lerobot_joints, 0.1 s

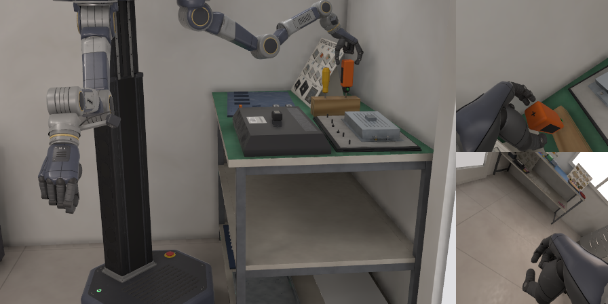R joints 42 49 6 52 -2 -64 -4, 532 -633 78, 0 0 -100, 73 -69 0, 4, tips 18 33 106, 18 61 108, 7 43 74, -10 40 66, -22 39 60. L joints 64 70 11 43 5 -78 -24, 382 785 219, 1 0 -100, -70 -71 0, 64, tips 15 -7 124, 24 -86 126, 6 -86 125, -10 -41 65, -21 -39 59. Torso joints 619. Base. Camera 1450 -1200 525, -62 72 -30, 76 65 -1
{"right_j1.pos": 42.3, "right_j2.pos": 49.3, "right_j3.pos": 5.7, "right_j4.pos": 52.0, "right_j5.pos": -2.2, "right_j6.pos": -64.0, "right_j7.pos": -3.7, "right_grip.pos": 5, "right_thumb_x.pos": 18.0, "right_thumb_y.pos": 32.7, "right_thumb_z.pos": 106.1, "right_index_x.pos": 18.1, "right_index_y.pos": 60.8, "right_index_z.pos": 107.5, "right_middle_x.pos": 6.7, "right_middle_y.pos": 43.4, "right_middle_z.pos": 74.1, "right_ring_x.pos": -10.1, "right_ring_y.pos": 40.3, "right_ring_z.pos": 66.0, "right_little_x.pos": -21.6, "right_little_y.pos": 38.7, "right_little_z.pos": 59.9, "left_j1.pos": 63.8, "left_j2.pos": 69.9, "left_j3.pos": 10.6, "left_j4.pos": 42.5, "left_j5.pos": 5.4, "left_j6.pos": -77.8, "left_j7.pos": -24.4, "left_grip.pos": 66, "left_thumb_x.pos": 15.2, "left_thumb_y.pos": -7.4, "left_thumb_z.pos": 124.4, "left_index_x.pos": 24.0, "left_index_y.pos": -85.9, "left_index_z.pos": 125.7, "left_middle_x.pos": 6.4, "left_middle_y.pos": -86.2, "left_middle_z.pos": 125.2, "left_ring_x.pos": -10.4, "left_ring_y.pos": -40.8, "left_ring_z.pos": 64.8, "left_little_x.pos": -21.3, "left_little_y.pos": -39.4, "left_little_z.pos": 58.8, "t1.pos": 618.7, "forward.pos": 0.0, "left.pos": 0.0, "turn_left.pos": 0.0}

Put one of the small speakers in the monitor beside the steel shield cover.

{"right_j1.pos": 42.3, "right_j2.pos": 49.3, "right_j3.pos": 5.7, "right_j4.pos": 52.0, "right_j5.pos": -2.2, "right_j6.pos": -64.0, "right_j7.pos": -3.7, "right_grip.pos": 5, "right_thumb_x.pos": 18.0, "right_thumb_y.pos": 32.7, "right_thumb_z.pos": 106.1, "right_index_x.pos": 18.0, "right_index_y.pos": 60.7, "right_index_z.pos": 107.5, "right_middle_x.pos": 6.6, "right_middle_y.pos": 43.5, "right_middle_z.pos": 74.3, "right_ring_x.pos": -10.2, "right_ring_y.pos": 40.4, "right_ring_z.pos": 65.8, "right_little_x.pos": -21.3, "right_little_y.pos": 38.7, "right_little_z.pos": 59.9, "left_j1.pos": 63.9, "left_j2.pos": 73.4, "left_j3.pos": 10.3, "left_j4.pos": 41.8, "left_j5.pos": 5.0, "left_j6.pos": -80.6, "left_j7.pos": -23.6, "left_grip.pos": 43, "left_thumb_x.pos": 15.2, "left_thumb_y.pos": -18.8, "left_thumb_z.pos": 124.3, "left_index_x.pos": 24.0, "left_index_y.pos": -75.4, "left_index_z.pos": 125.7, "left_middle_x.pos": 6.4, "left_middle_y.pos": -74.9, "left_middle_z.pos": 125.2, "left_ring_x.pos": -10.4, "left_ring_y.pos": -40.0, "left_ring_z.pos": 65.8, "left_little_x.pos": -20.7, "left_little_y.pos": -38.8, "left_little_z.pos": 60.1, "t1.pos": 618.7, "forward.pos": 0.0, "left.pos": 0.0, "turn_left.pos": 0.0}
